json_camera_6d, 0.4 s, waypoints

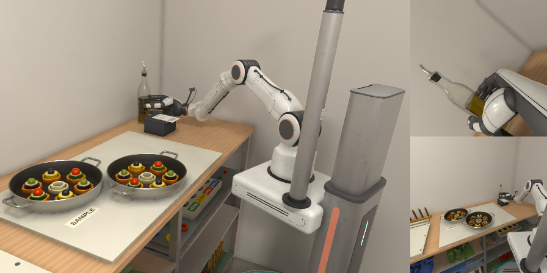R -303 -169 1752, -88 10 -46, -46 -35 82, 60, tips 20 26 176, 30 107 178, 5 107 178, -18 107 173, -39 104 155. Base. Camera 599, 8 -93 -35
{"arm": {"position": [-0.303, -0.169, 1.752], "rotation": [0.078, -0.931, -0.355, -0.461, -0.350, 0.816], "gripper": 0.060, "thumb": [0.020, 0.026, 0.176], "index": [0.030, 0.107, 0.178], "middle": [0.005, 0.107, 0.178], "ring": [-0.018, 0.107, 0.173], "little": [-0.039, 0.104, 0.155]}, "base": [0.000, 0.000, 0.000]}

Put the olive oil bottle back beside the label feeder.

{"arm": {"position": [-0.295, -0.169, 1.757], "rotation": [0.077, -0.931, -0.356, -0.461, -0.349, 0.816], "gripper": 0.082, "thumb": [0.021, 0.014, 0.176], "index": [0.030, 0.117, 0.178], "middle": [0.005, 0.117, 0.178], "ring": [-0.018, 0.119, 0.173], "little": [-0.039, 0.121, 0.155]}, "base": [0.000, 0.000, 0.000]}
